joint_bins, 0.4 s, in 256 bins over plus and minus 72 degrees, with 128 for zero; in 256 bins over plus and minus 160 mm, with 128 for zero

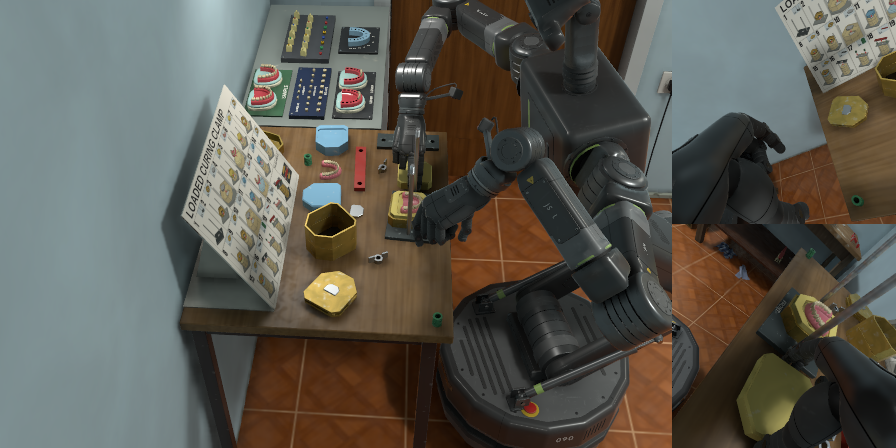R joints 88 75 -88 137 92 -49 -18, 331 -169 19, 0 1 -100, 25 97 1, 88, tips 15 -5 125, 24 99 125, 6 99 126, -10 40 66, -21 39 60. L joints 116 73 -64 127 89 -98 53, 401 289 263, 1 0 -100, -100 0 -1, 40, tips 15 -9 125, 15 -85 125, 6 -44 74, -10 -41 67, -21 -39 60. Torso joints 181. Base. Camera 698 1188 1219, -9 -71 -70, -99 15 -3

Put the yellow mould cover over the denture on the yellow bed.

128 128 128 128 128 128 128 186 129 146 129 127 118 129 128 117 128 128 128 125 128 129 124 128 128 128 128 128 128 128 107 128 128 128 128 128 128 128 128 128 128 128 128 128 128 128 128 128 128 128
